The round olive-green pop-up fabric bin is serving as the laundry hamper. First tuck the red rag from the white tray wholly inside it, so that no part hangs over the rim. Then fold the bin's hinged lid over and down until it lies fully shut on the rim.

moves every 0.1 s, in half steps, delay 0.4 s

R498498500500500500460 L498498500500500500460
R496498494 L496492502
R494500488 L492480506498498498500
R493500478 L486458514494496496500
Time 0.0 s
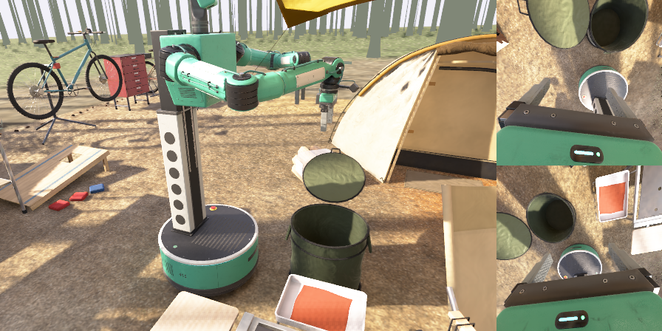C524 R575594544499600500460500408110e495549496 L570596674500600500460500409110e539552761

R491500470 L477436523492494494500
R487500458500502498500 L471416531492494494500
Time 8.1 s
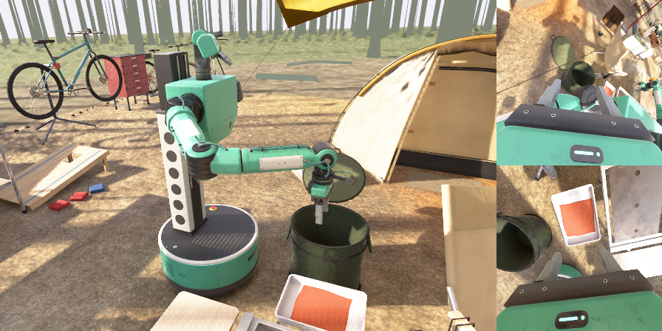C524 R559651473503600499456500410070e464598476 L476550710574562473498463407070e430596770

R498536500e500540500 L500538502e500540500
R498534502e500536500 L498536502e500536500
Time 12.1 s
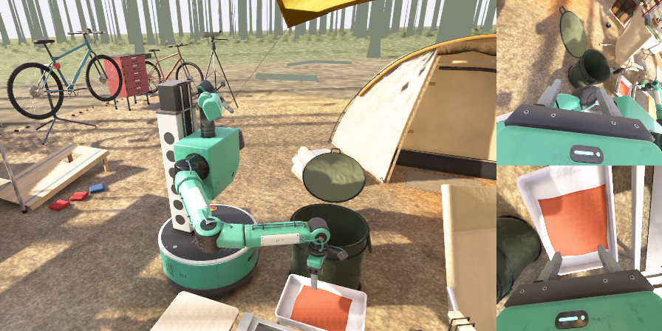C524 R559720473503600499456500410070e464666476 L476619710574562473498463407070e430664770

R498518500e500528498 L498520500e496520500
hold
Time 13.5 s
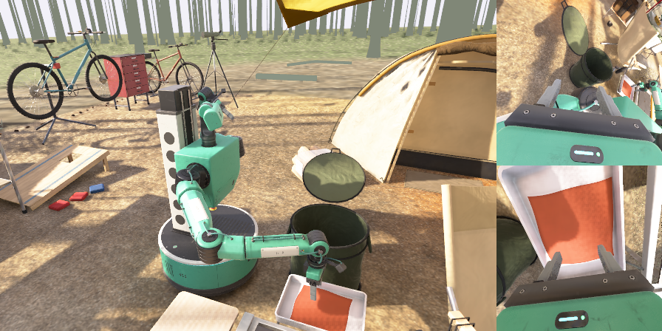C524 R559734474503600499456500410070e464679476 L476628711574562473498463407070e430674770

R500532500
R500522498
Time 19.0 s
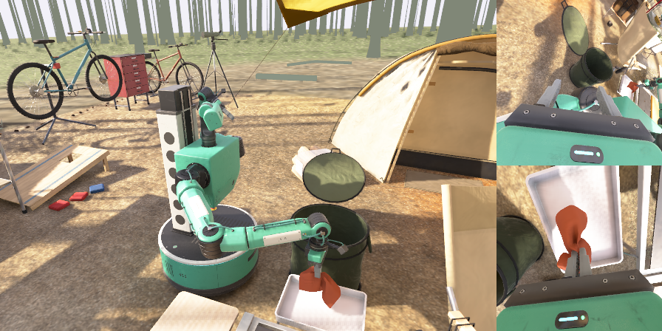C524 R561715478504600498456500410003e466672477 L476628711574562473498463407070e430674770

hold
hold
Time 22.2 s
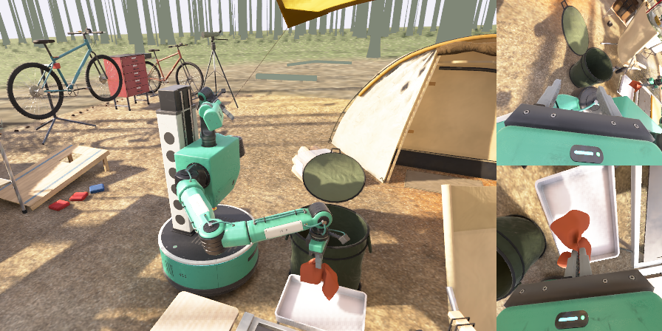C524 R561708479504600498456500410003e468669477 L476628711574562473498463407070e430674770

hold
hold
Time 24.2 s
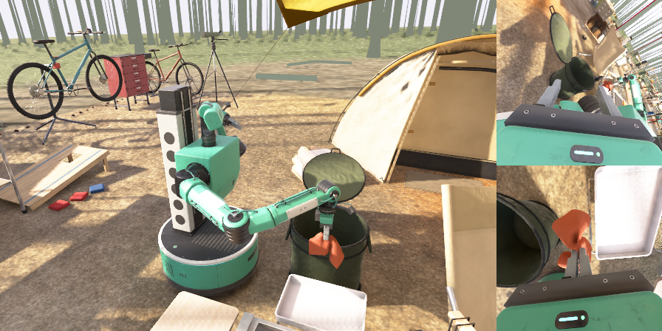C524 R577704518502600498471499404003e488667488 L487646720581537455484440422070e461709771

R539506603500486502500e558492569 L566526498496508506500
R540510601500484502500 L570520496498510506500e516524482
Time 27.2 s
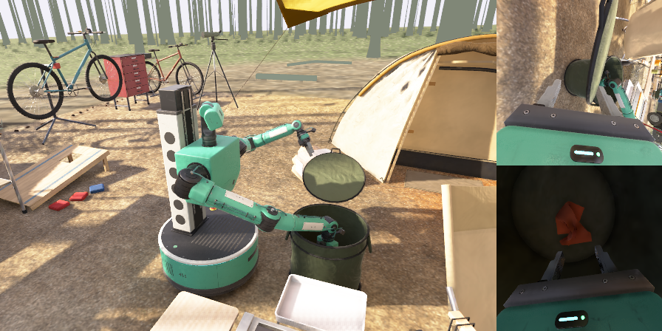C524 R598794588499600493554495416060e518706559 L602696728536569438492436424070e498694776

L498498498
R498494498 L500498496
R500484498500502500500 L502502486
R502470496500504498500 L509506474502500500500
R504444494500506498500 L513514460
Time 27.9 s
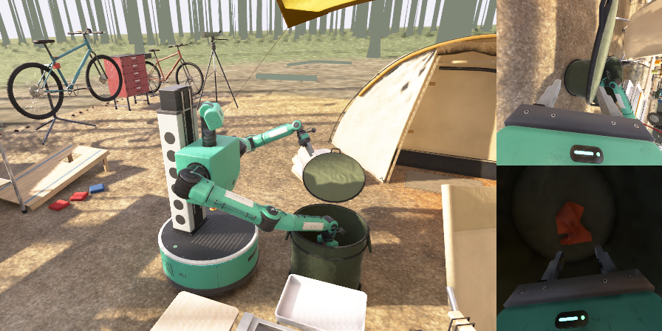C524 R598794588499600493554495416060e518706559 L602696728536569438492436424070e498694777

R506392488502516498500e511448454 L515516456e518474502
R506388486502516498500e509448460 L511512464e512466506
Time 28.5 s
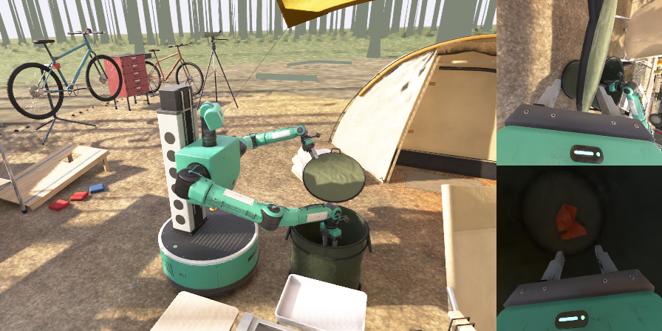C524 R600770585500600493544494410060e520696546 L607701715536570439493436423070e502689777

R484390484502526498500e495456462 L493440464524498489478
R471396471502526498500e487458448 L489424448530500485500
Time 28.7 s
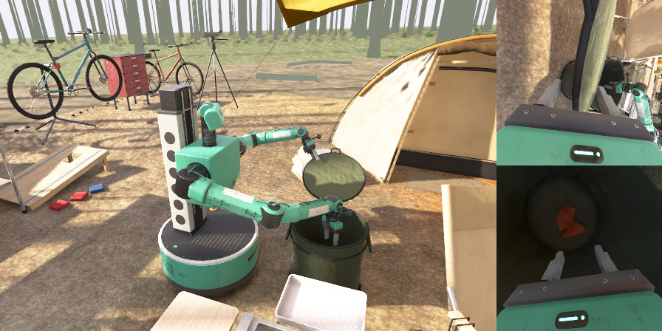C524 R601758584500600494538494408060e521690542 L608702712537570439492437423070e503686778

R459404461502526498500 L488418438534500483500
R449416449502524498500 L484420428534500481500
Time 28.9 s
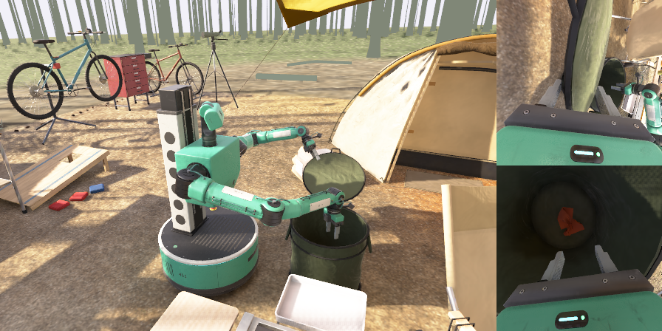C524 R601746583500600494531495405060e521685539 L608700710538572442491440420062e504684778

R443424443502524498500 L482424422534500481500
R436436436502522500500 L480430415532502481500
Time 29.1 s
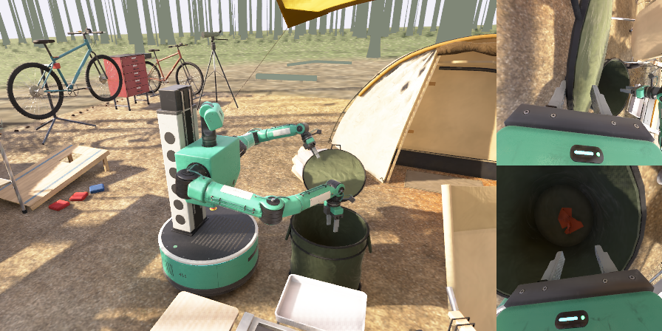C524 R599735581500600495522495403060e521680535 L608693706542575449489449415045e507681777

R432442432502520500500e450482421 L478434409532502481496
R428450426502518500500e442482419 L474442403532502481500
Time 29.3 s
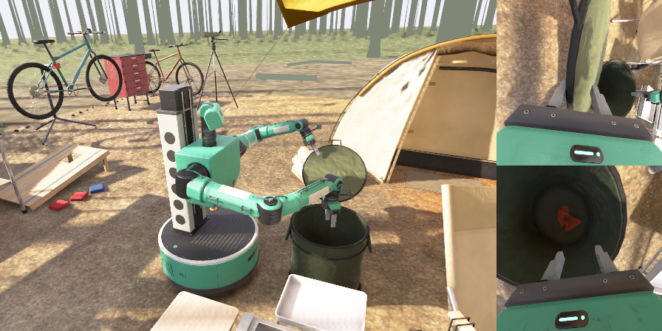C524 R595725576501600495513495401060e519676528 L606685699547579460486461409045e512675777

R428454424502518498500 L472450399530504481497e572388440
R426462424502516500500 L473460397528504483500e568384428
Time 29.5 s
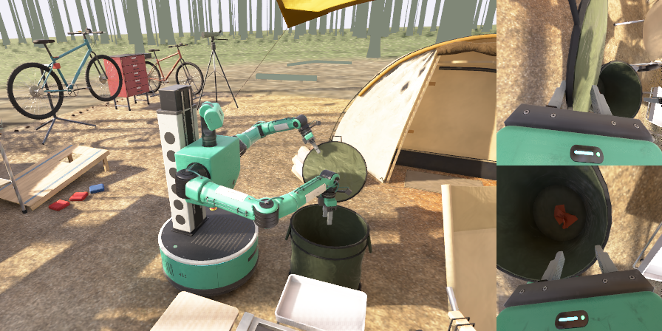C524 R589718570501600496504496400060e515673519 L604677691553579470484474405045e518668775

R424466422502516500500e426470426 L471466395528506483497e568386410
R424470420502516500500e420466428 L471476393528506483500e567392398
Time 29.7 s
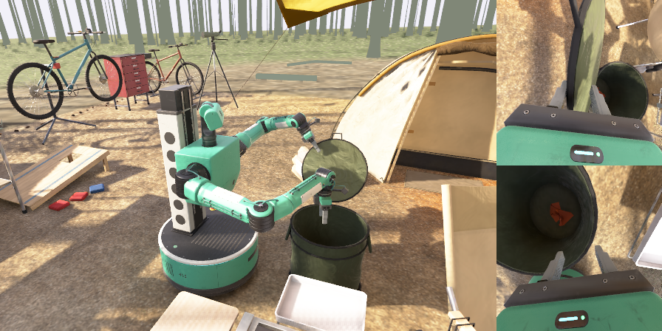C524 R582712562502600496497496400060e509671511 L602671681558579479482487402041e525658771

R422472420502514500500e418478434 L469484391526508483500e561398385
R422478422502512500500e415494442 L469494391524508483500e553406375
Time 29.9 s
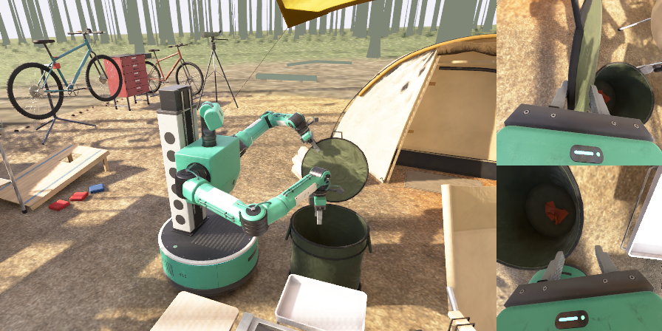C524 R574707554502600497491497400060e503670502 L599666671563577487481499402040e533647765

R422480420500514500500e411496446 L467502389524510483495e547416365
R422482420500514500500 L467512391524512485500e544432357
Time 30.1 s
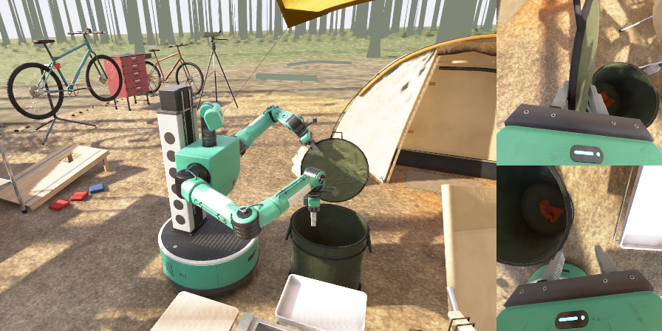C524 R567704546502600497485497401060e495667494 L596663660567574494479511403037e540634756

R422482420502512500500 L467520393524512487497e538446353
R422484420502512500500 L469530395522512487500e532462351
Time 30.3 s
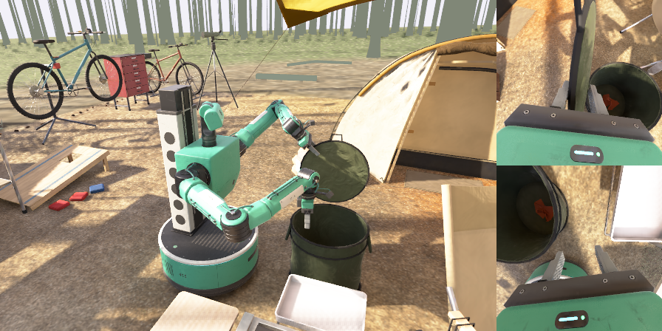C524 R559701538503600497480498402060e486665487 L593662649572569499478522405037e546623745

R422486420500512500500 L469538397522514489500e524476351
R424486420500510500500 L468546401522514491500e520490354
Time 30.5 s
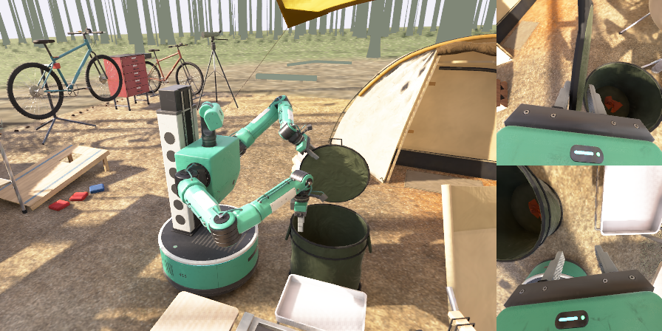C524 R551699529503600497475498403060e476664481 L590663637576565503477532408032e551614731

R422488422500510500500 L468554405520516490505e516502358
R422490420500510500500 L470564411520516492500e511514364
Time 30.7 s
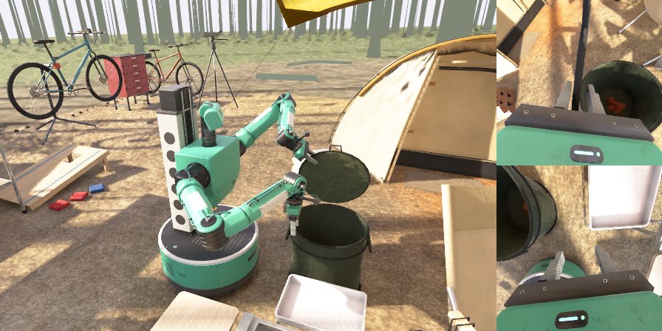C524 R543698521503600498471499404060e466664476 L587665626579561505475541412029e555608715

R424490422500510500500 L472570415520518494505e507526372
R430492428500510500500 L474578421522518497500e505536380
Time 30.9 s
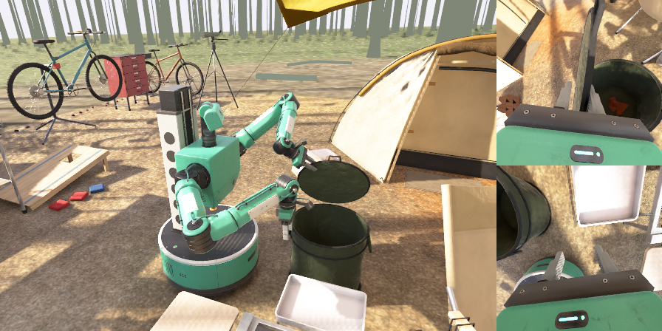C524 R535696512503600498467499406060e455664472 L584669615582557507473549417029e558605699

R440494438500508500500 L474584427522518499506e503544390
R455496455500506500500 L476590435520516502500e502552400
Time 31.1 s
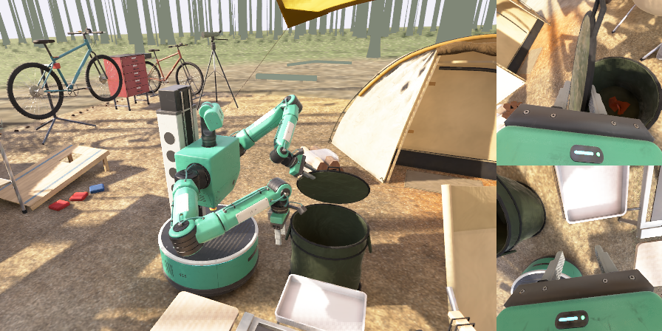C524 R526695504503600498464499407060e445663470 L581676605584553506470556423034e559605684

R469496471500504500500 L477594443520516504505e500556412
R484496488 L481592454518516506500e500556426
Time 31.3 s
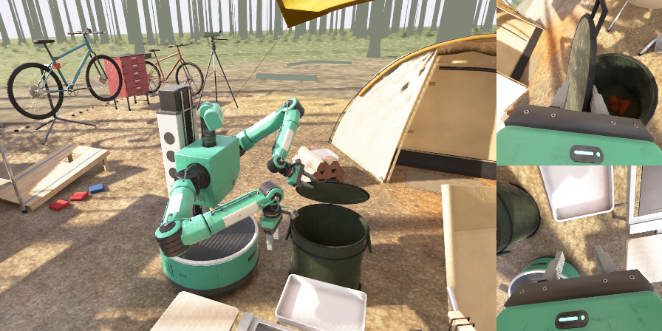C524 R519695495504600498460500408060e434663469 L578683596586551505467563430038e560607671

L485586464518514506504
L487576474516510506500
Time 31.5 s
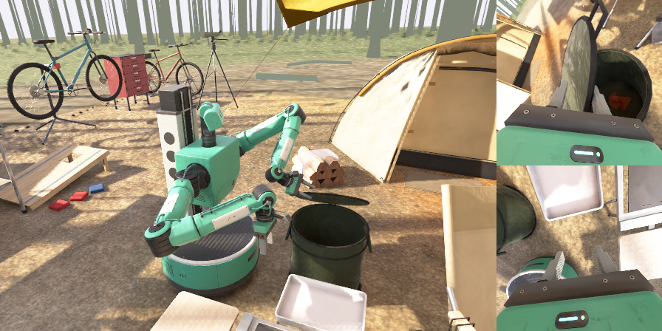C524 R513694489504600498458500409060e425663469 L576693589586551504463569437044e560611658

L487568480514508506503
L488558486512508506500
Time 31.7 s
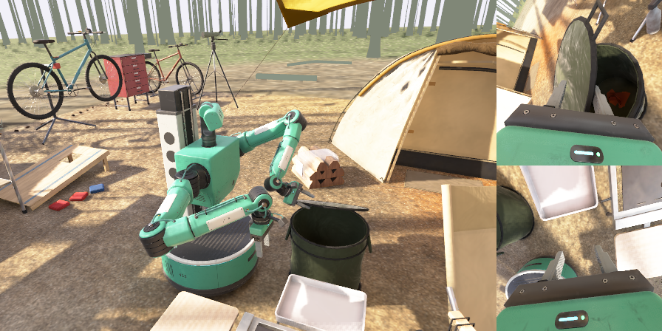C524 R511694487504600498457500410060e421663469 L574700584586552504460571443049e560617649

L490550490510506508500e499532474
L490544494508504508500
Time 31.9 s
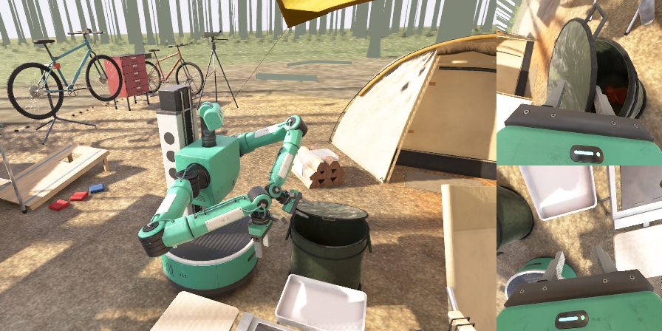C524 R510694486504600498457500410060e420663469 L572712579584554503454575452053e560623642

L492538496508504506504
L494534498508504504500
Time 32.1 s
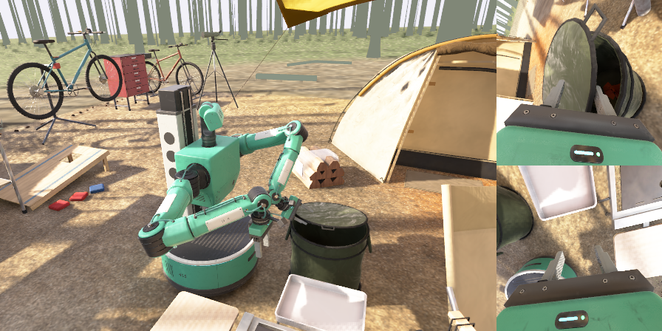C524 R510694486504600498457500410060e420663469 L571719577583555504451576457056e560628638

L494528498506502504500
L488516500
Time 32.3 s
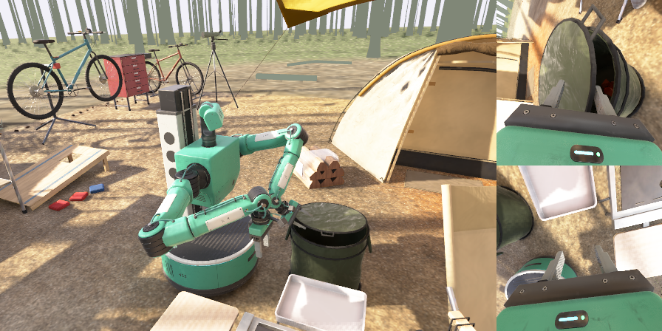C524 R510694486504600498457500410060e420663469 L570724576582558504448576460056e560632635

L484504500
L478498499500502500500
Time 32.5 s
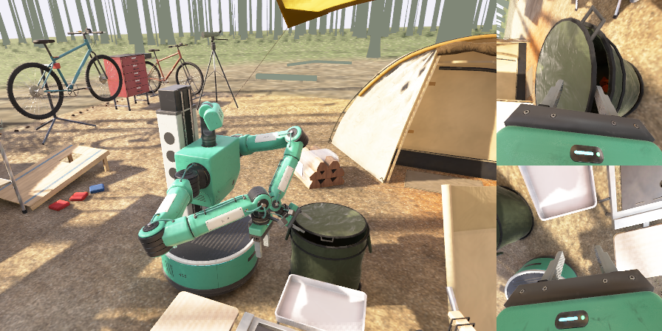C524 R510694487504600498457500410060e420663469 L570728575580559505446576463061e560634633

L478498499
L476494499
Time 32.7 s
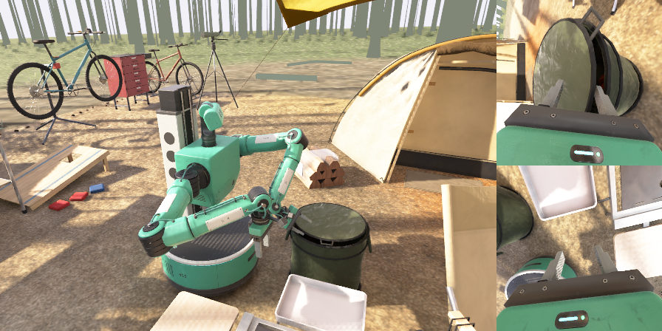C524 R510694487504600498457500410060e420663469 L569731575580560506445576465061e560637632

L472490499e488494488
L468482499500500502500
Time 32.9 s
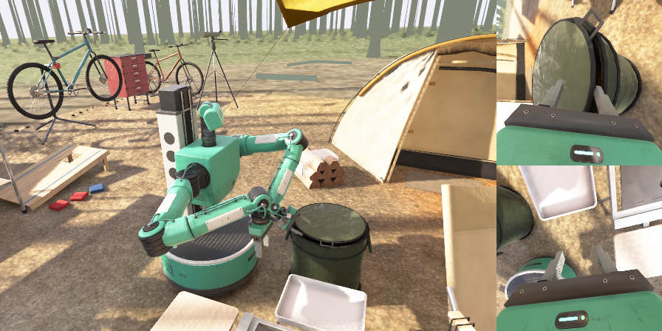C524 R510694487504600498457500410060e420663469 L567731575580560506445576465061e560637631

L470474499
L472464499
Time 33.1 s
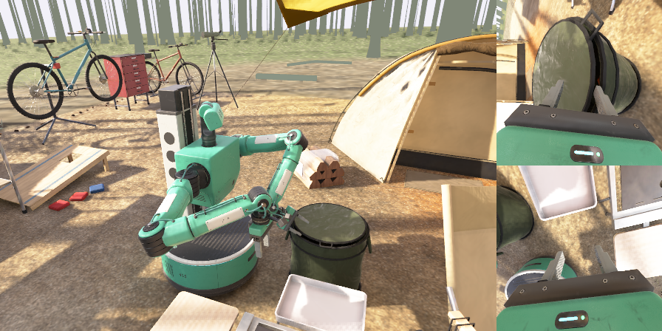C524 R510694487504600498457500410060e420663469 L565731575580560505445576465060e559638630

R500498500 L472454499500500500529
L476438499
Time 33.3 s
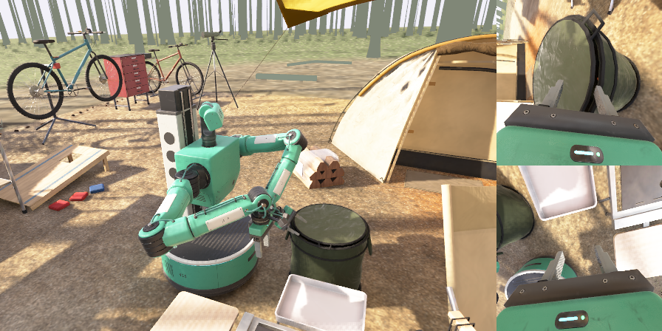C524 R510694487504600498457500410060e420663469 L562730575580560505445576466060e558637629

L482432500e488456510
L488442500
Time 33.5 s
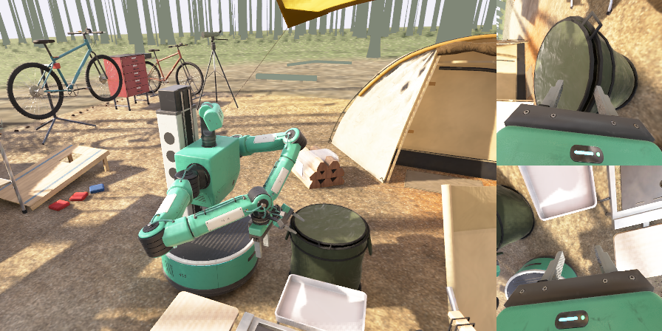C524 R510694487504600498457500410060e420663469 L559727574579560505445576466060e557635629

L492458500
L496478502
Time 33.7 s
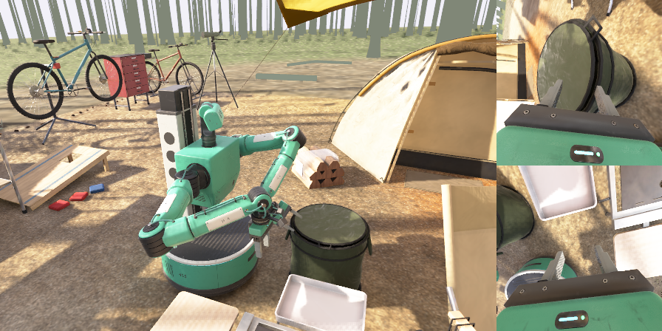C524 R510694486504600498457500410060e420663469 L557724574579560505445576466063e556633629

hold
hold
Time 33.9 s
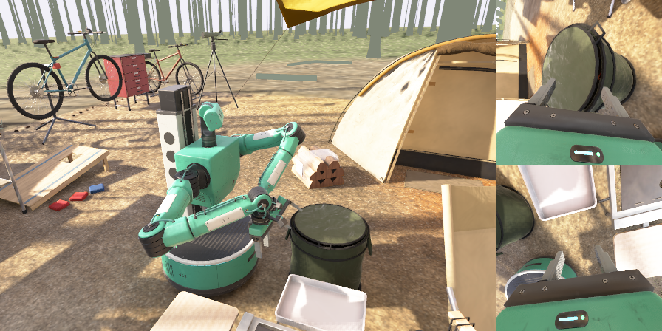C524 R510694486504600498457500410060e420663469 L554715574580560505445576466089e555628630

L500498500
hold
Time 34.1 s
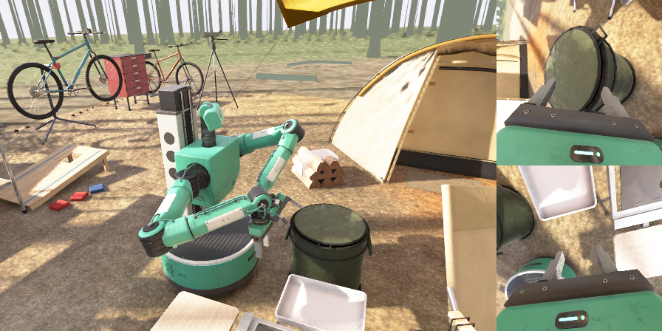C524 R510694486504600498457500410060e420663469 L554712574579561505444576466089e555625631

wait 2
L502498500
hold
